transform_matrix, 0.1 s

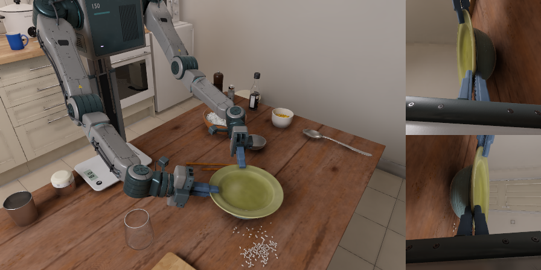R 877 -264 78, 65 70 -28, 20 20 96, 4. L 876 -118 79, 63 -72 -29, -19 21 -96, 4. Camera 1206 -719 631, -53 65 -55, 77 64 2
right matrix: -0.731 0.198 0.653 0.877 0.682 0.197 0.704 -0.264 0.011 0.960 -0.279 0.078; gripper: 0.004
left matrix: -0.749 -0.193 0.633 0.876 -0.662 0.212 -0.719 -0.118 0.004 -0.958 -0.287 0.079; gripper: 0.004

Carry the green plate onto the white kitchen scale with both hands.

right matrix: -0.732 0.201 0.652 0.878 0.682 0.210 0.701 -0.264 0.004 0.957 -0.290 0.104; gripper: 0.000
left matrix: -0.749 -0.201 0.631 0.877 -0.662 0.218 -0.717 -0.117 0.007 -0.955 -0.297 0.104; gripper: 0.000
